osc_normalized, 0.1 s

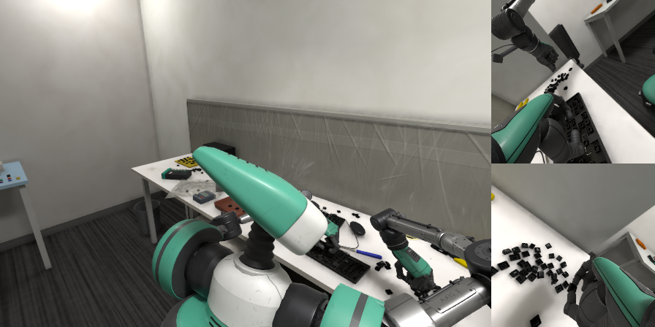R 533 -286 84, 1 0 -100, -22 -98 0, 4, tips 18 33 107, 18 58 107, 6 45 64, -10 42 58, -22 41 52. L 585 -8 56, -3 -14 -99, 21 97 -14, 10, tips 18 -29 106, 18 -65 108, 6 -43 74, -10 -40 66, -22 -39 60. Base. Camera -257 -244 702, 76 56 -33, 59 -81 -1

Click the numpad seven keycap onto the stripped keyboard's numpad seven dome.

[0.000, 0.000, 0.000, 0.000, 0.000, 0.000, 1.00, 0.000, 0.000, 0.000, 0.000, 0.000, 0.000, 0.000, 0.000, 0.000, 0.000, 0.000, 0.000, 0.000, 0.000, 0.000, 0.000, 0.000, 0.000, 0.000, 0.000, 0.000, 0.78, 0.000, 0.000, 0.000, 0.000, 0.000, 0.000, 0.000, 0.000, 0.000, 0.000, 0.000, 0.000, 0.000, 0.000, 0.000, -0.009, 0.018, -0.001]
